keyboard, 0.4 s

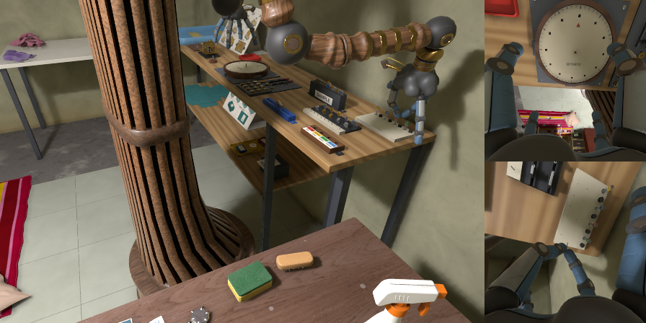R 537 442 968, 5 96 28, 100 -5 -1, 0, tips 0 -9 179, 139 0 163, 0 9 179, -139 0 163. L -38 375 1723, 0 100 0, 96 0 -27, 195, tips 0 110 179, 110 0 179, 0 -110 179, -110 0 179. Base. Camera 1447, 0 55 84, 100 0 0

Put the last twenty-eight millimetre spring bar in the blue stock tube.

R> d3 r2 w8 k13 q4 j1
